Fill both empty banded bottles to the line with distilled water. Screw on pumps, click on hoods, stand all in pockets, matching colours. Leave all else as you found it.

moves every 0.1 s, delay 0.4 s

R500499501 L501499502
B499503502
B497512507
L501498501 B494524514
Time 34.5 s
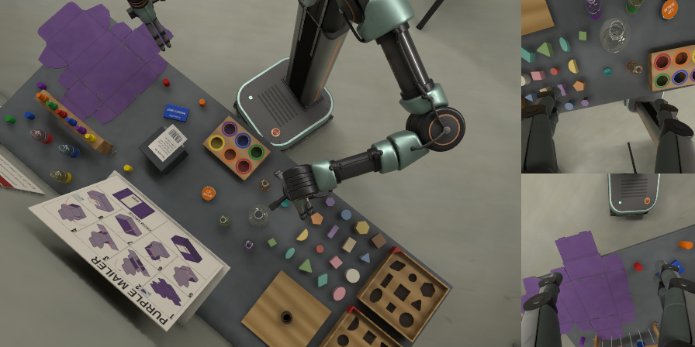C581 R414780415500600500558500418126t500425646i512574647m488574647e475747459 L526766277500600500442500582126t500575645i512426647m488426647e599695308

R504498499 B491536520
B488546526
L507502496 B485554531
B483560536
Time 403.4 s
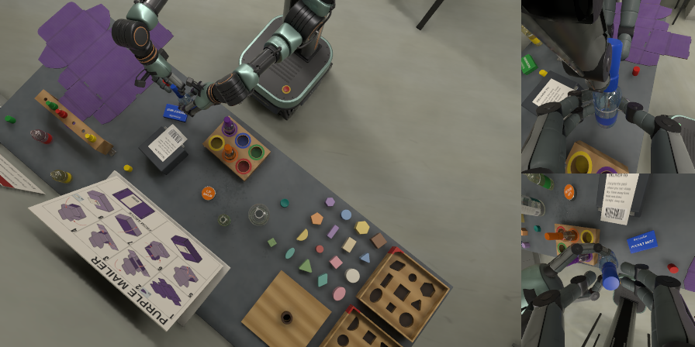C581 R437771359529593477420537547034t500474645i512525647m488525647e454721445 L444786356433573514534514593029t500522644i512475647m488476646e535753407

R493472509
R492473514500501498500
R496493522498502494500
R502519529496504489500 L500500502500500501500
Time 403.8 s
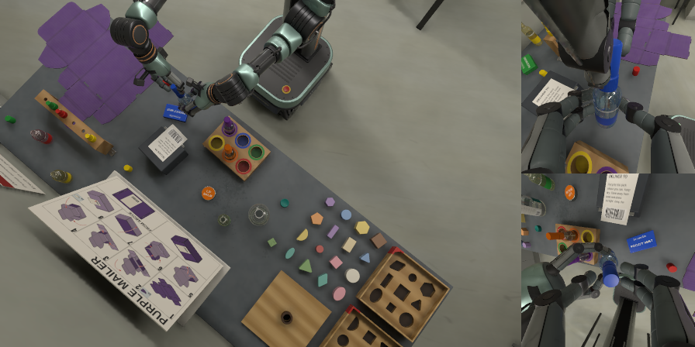C581 R436768360529593477420537547034t500474646i512525647m488525647e453721446 L444786356433573514534514593029t500522644i512475647m488476646e535753407

R507537532495505487500 L500504503501499502500
R510542531495505488500 L500511506503498503500
R513542528495505489500 L500520511505496506500
R513535522495504491500 L499527516507494509500
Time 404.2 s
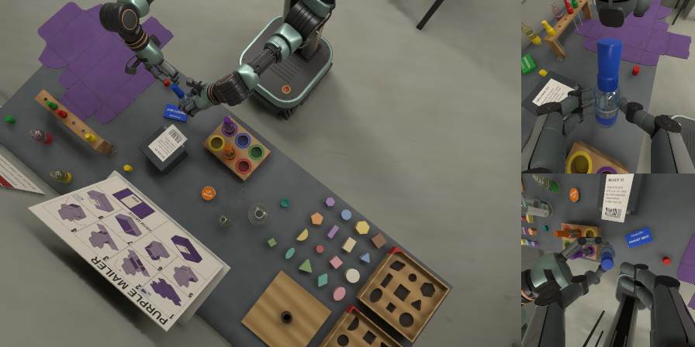C581 R434765367535590473424544548034t500474646i512525647m488525647e453730451 L444786356433573514534514593029t500522644i512475647m488476646e536753407

R511525516496503493500 L499532523509493511500
R507515510498502496500 L499532526510494512500
L504531527510498513500
L508527525508503513500
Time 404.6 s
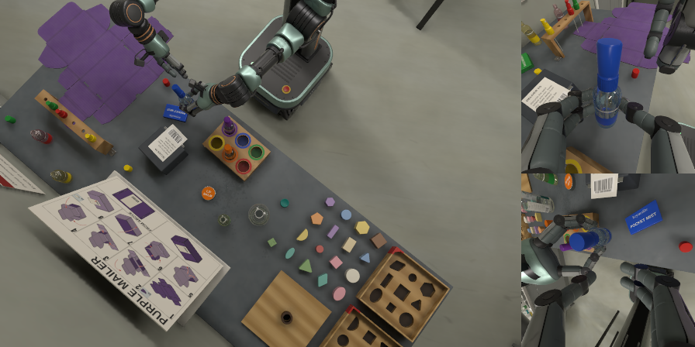C581 R439781378546581464436558550034t500474646i512525647m488525647e456747464 L443793359427566515529510595029t500522644i512475647m488476646e539757411

L511520522506506511500
L510510517504507509500
R501499501 L508503511502506507500
L506501507501504504500
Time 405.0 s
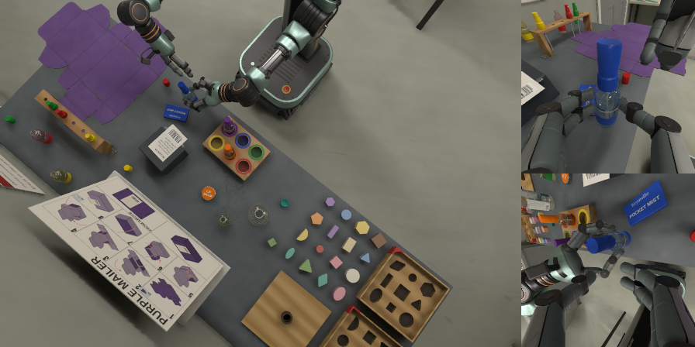C581 R440785380548579462439562550034t500474646i512525647m488525647e457751467 L444806370416550520524502597029t500522644i512475647m488476646e545762417

hold
hold
hold
hold
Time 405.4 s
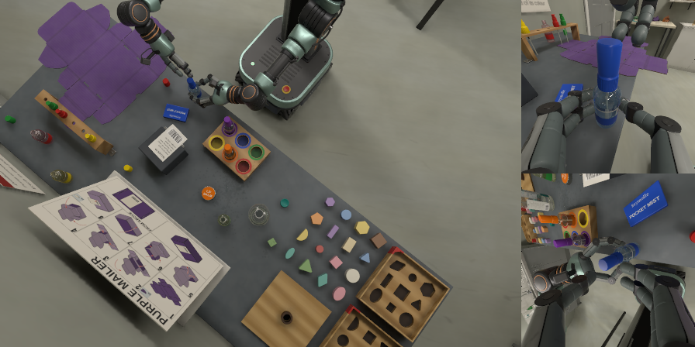C581 R440785380548579462439561550034t500474646i512525647m488525647e457750467 L447809375413540529532501595029t500522644i512475647m488476646e548762416

hold
hold
hold
hold
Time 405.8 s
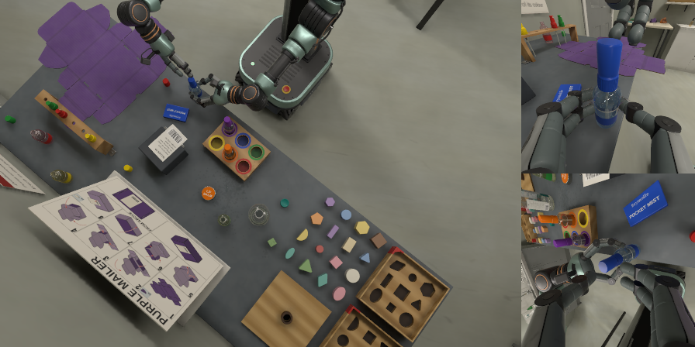C581 R440785380548579462439561550034t500474646i512525647m488525647e457750467 L447809375413540529532501595029t500522644i512475647m488476646e548762416

hold
R500499500
hold
hold
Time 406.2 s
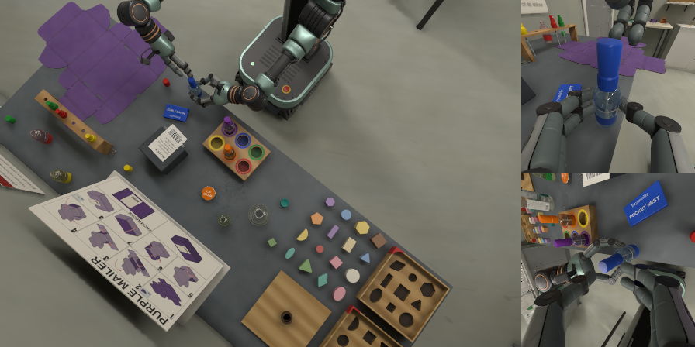C581 R440785380548579462439561550034t500474646i512525647m488525647e457750467 L447809375413540529532501595029t500522644i512475647m488476646e548762416

hold
hold
hold
hold
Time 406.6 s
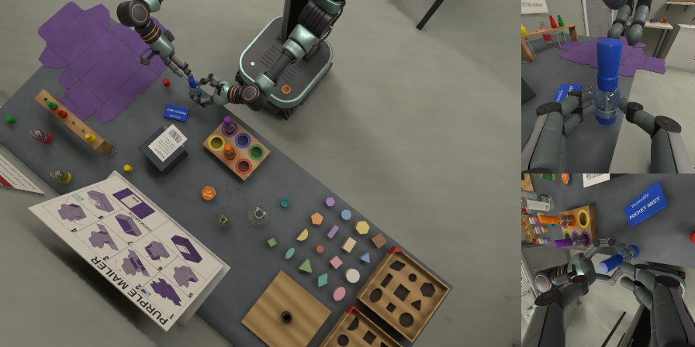C581 R440785379548579462439561550034t500474646i512525647m488525647e457750467 L447809375413540529532501595029t500522644i512475647m488476646e548762416

hold
hold
hold
hold
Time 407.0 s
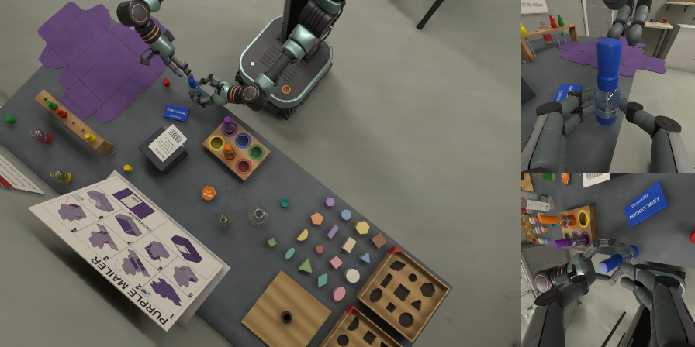C581 R440785380548579462439561550034t500474646i512525647m488525647e457750467 L447809375413540529532501595029t500522644i512475647m488476646e548762416

hold
hold
L501501501
L500503501
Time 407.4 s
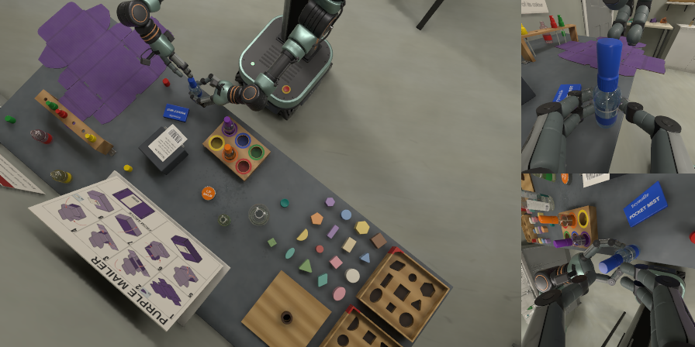C581 R440785380548579462439561550034t500474646i512525647m488525647e457750467 L447809375413540529532501595029t500522644i512475647m488476646e548762416

L500504501
L500504501
L501504501
L501504500
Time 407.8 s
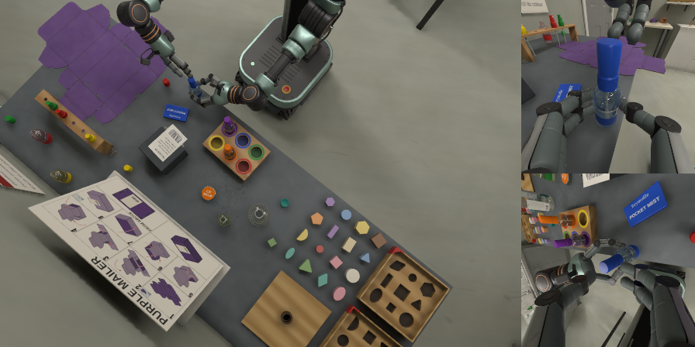C581 R440785380548579462439561550034t500474646i512525647m488525647e457750467 L447810375413540529532501595029t500522644i512475647m488476646e548762416

L501504500
L501499501
hold
hold
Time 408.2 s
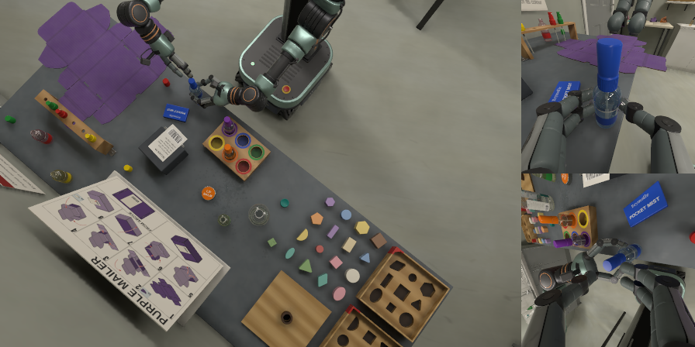C581 R440785380548579462439561550034t500474646i512525647m488525647e457750467 L447812375413540529532501595029t500522644i512475647m488476646e547762415

hold
hold
hold
hold
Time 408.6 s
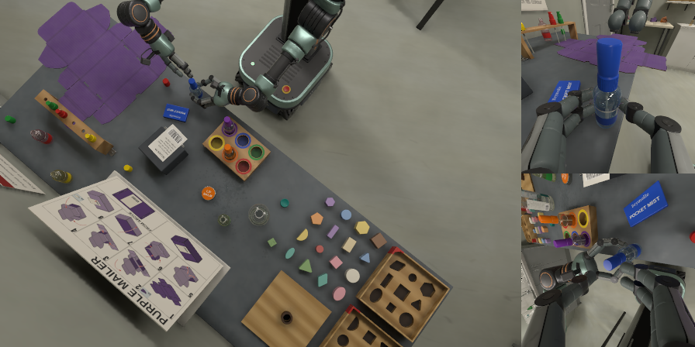C581 R440785380548579462439561550034t500474646i512525647m488525647e457750467 L447812375413540529532501595029t500522644i512475647m488476646e547762415

hold
hold
R501504501
R501510501
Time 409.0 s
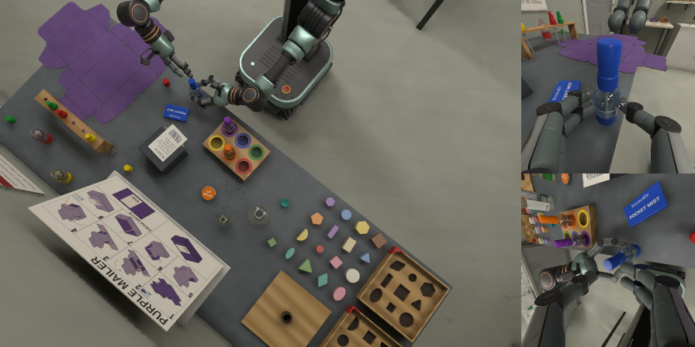C581 R440785380548579462439561550034t500474646i512525647m488525647e457750467 L447812375413540529532501595029t500522644i512475647m488476646e547762415

R501513501
R500511501
R500510501
R500508501
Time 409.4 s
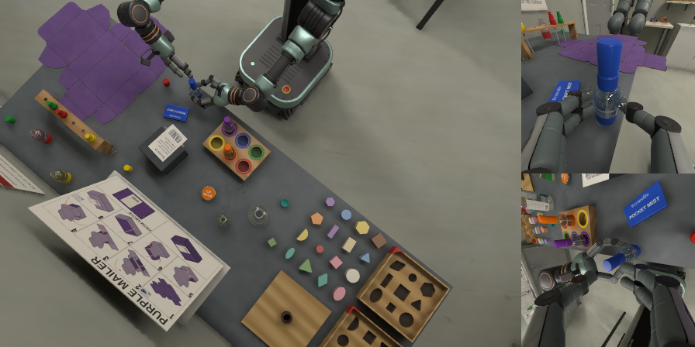C581 R440787380548579462439561550034t500474646i512525647m488525647e457750467 L447812375413540529532501595029t500522644i512475647m488476646e547762415

R501507501
R501506501
hold
R500501501
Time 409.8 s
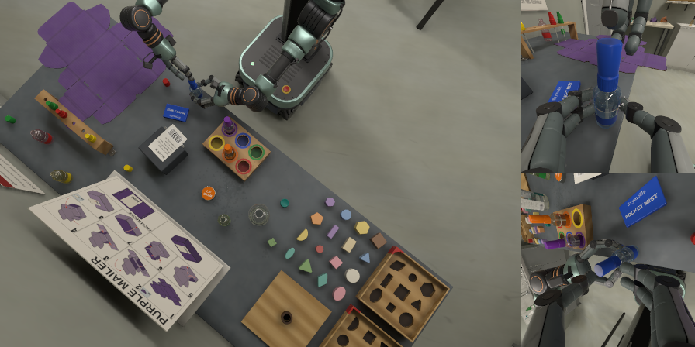C581 R440792379548579462439561550034t500474646i512525647m488525647e457751467 L447812375413540529532501595029t500522644i512475647m488476646e547762415

hold
Rt500500499
hold
hold
